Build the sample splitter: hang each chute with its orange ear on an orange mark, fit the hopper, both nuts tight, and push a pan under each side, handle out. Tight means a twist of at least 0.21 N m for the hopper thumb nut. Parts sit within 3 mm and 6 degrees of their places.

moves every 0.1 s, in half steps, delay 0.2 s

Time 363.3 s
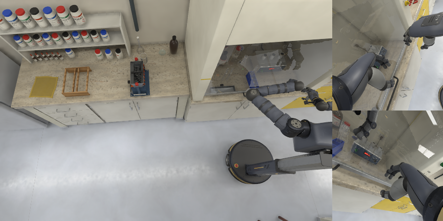C570 R793864418504594534510466593044t515517624i524576625m506576625r490540566l479539560e870826374 L753846423500600500441500419044t515483624i524424625m507424625r490460566l479461560e659813394

hold
R500500500
hold
hold
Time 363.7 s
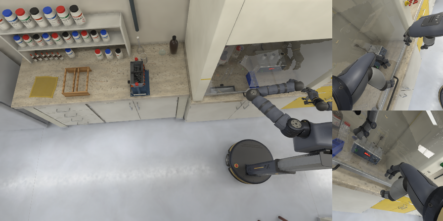C570 R793864418504594534510466593044t515517624i524576625m506576625r490540566l479539560e870826374 L753846423500600500441500419044t515483624i524424625m507424625r490460566l479461560e659813394

R500504500 L500504500
R500516500e500516500 L500516500e500516500
R502532499e500534500 L500532500e500534500
R500546500e500546500 L500546500e500546500
R500550500e499548498 L500550500e500546500
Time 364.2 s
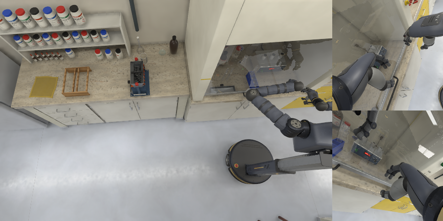C570 R793865418504594534510466593044t515517624i524576625m506576625r490540566l479539560e870827374 L753847423500600500441500419044t515483624i524424625m507424625r490460566l479461560e659815394

R500548500e499546498 L500548500e499546498
R500540500e500540500 L500538500e500540500
R500524500e501530502 L500524500e501530502
Re499514503
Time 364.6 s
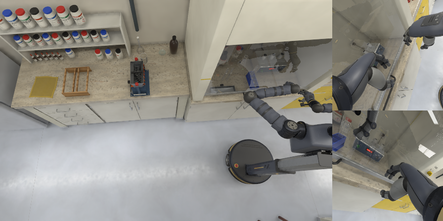C570 R793875418504594534510466593044t515517624i524576625m506576625r490540566l479539560e870837374 L753858423500600500441500419044t515483624i524424625m507424625r490460566l479461560e659825393

hold
hold
hold
hold
